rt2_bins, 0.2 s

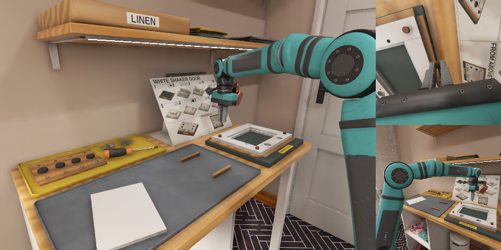R 800 97 87, 0 1 -100, 83 55 1, 11. Base. Camera -92 430 352, 94 -18 -30, -19 -98 1

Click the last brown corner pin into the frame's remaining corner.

0 138 90 128 128 128 128 255 128 128 128
